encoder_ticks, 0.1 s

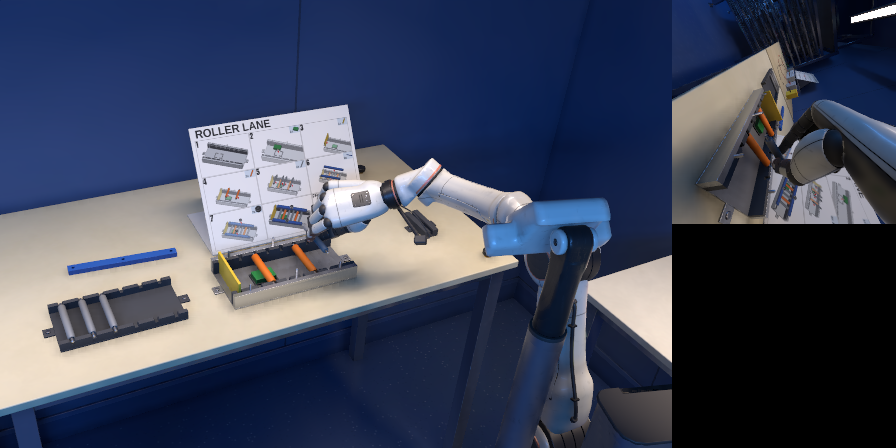R joints -15 10 97 50 66 -151, 615 354 93, 49 39 -78, -29 92 28, 0, tips 21 51 176, 23 82 178, 9 64 89, -14 61 79, -31 60 72. Torso joints 270. Base. Camera -768 633 1054, 81 -19 -55, -18 -98 7
1874,2157,3153,2621,2802,334,0,21,51,176,23,82,178,9,64,89,-14,61,79,-31,60,72,270,0,0,2048

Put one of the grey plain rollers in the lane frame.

1881,2167,3169,2629,2798,311,1,23,63,173,25,72,175,9,64,89,-14,62,79,-31,60,72,270,0,0,2048
